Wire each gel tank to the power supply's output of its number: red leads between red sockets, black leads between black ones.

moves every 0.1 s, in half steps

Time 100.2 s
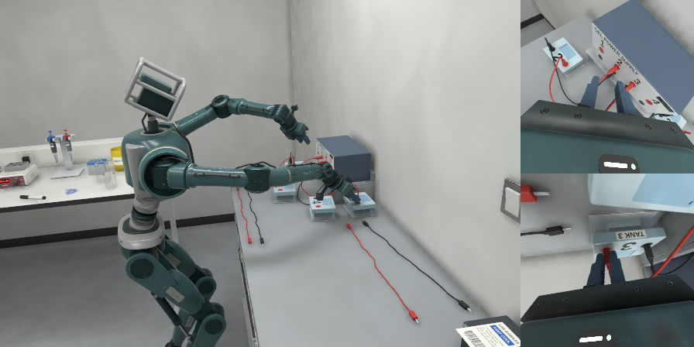C521 R582676631566570528461500592011e486625572 L536635702547572551573501431030e448592715

hold
hold
R504504501
R504500501
hold
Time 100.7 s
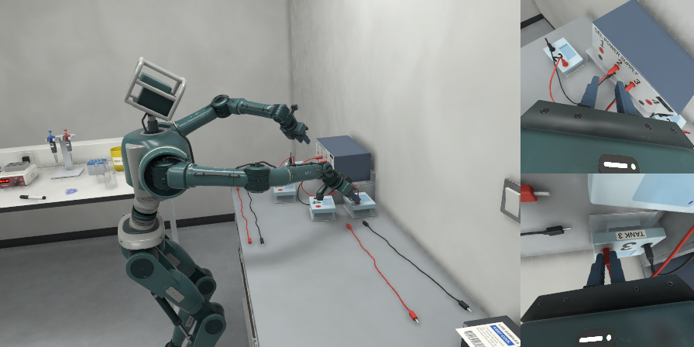C521 R582676631566570528461500592011e486625572 L536635702547572551573501431030e448592715

hold
R502500500
hold
R502500500500500500514
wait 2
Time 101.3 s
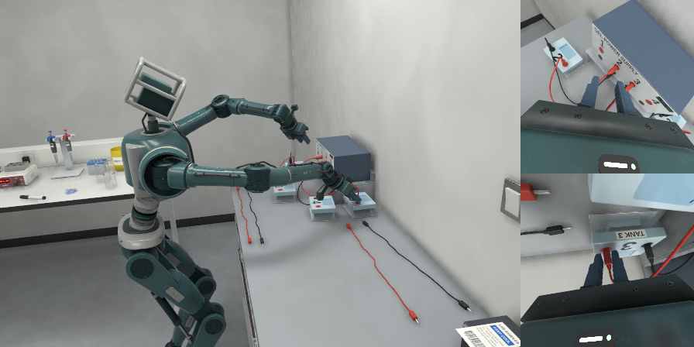C521 R582676631566570528461500592017e486625572 L536635702547572551573501431030e448592715

hold
R496496499 L494504501500498500500
R478472490498498502500 L469518504500488500500
R457442480491494502500 L437534511500478500500
